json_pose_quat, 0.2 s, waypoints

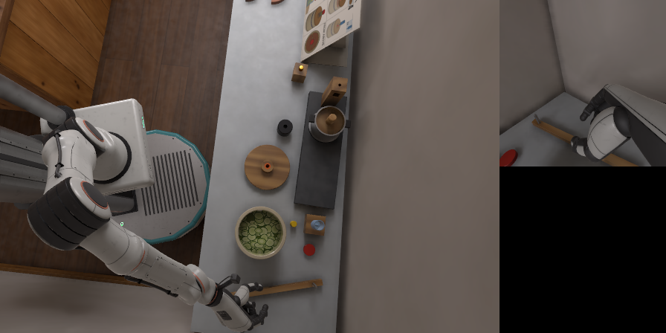R 460 -545 127, 59 4 -80, 6 -100 0, 24, tips 21 35 176, 22 99 178, 9 62 105, -14 57 94, -30 55 85. Base. Camera 465 -282 1209, 4 16 -99, 98 -20 1
{"arm": {"position": [0.460, -0.545, 0.127], "rotation": [0.010, -0.949, -0.029, -0.314], "gripper": 0.024, "thumb": [0.021, 0.035, 0.176], "index": [0.022, 0.099, 0.178], "middle": [0.009, 0.062, 0.105], "ring": [-0.014, 0.057, 0.094], "little": [-0.030, 0.055, 0.085]}, "base": [0.000, 0.000, 0.000]}

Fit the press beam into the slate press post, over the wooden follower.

{"arm": {"position": [0.455, -0.548, 0.090], "rotation": [-0.004, -0.954, 0.012, -0.300], "thumb": [0.022, 0.035, 0.176], "index": [0.022, 0.098, 0.178], "ring": [-0.014, 0.057, 0.093]}}
